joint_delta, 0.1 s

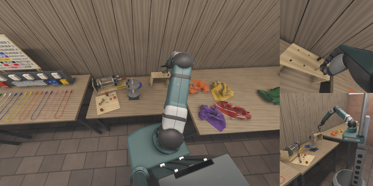R joints 28 52 79 10 0, 687 -316 235, 2 -2 -100, 89 -46 3, 1, tips 16 35 124, 16 58 125, 7 44 65. Torso joints 704. Camera 10 154 926, 56 -15 -82, -26 -96 0

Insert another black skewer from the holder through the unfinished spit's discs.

R500451498553500499t501511496i502490496m500500498
